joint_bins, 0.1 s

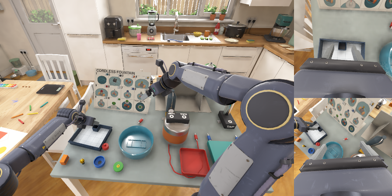R joints -10 5 -23 96 3 38 147, 533 -329 334, 63 13 -77, 21 -98 0, 110. L joints 8 80 57 52 104 -49 -2, 725 -23 93, 43 -38 -82, -67 -74 0, 57. Torso joints 579. Base. Head -28 38. Camera 50 -41 745, 69 -37 -62, -47 -88 0

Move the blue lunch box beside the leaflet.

128 128 128 128 128 128 128 255 125 133 129 120 129 128 123 131 128 128 128 128 128 128
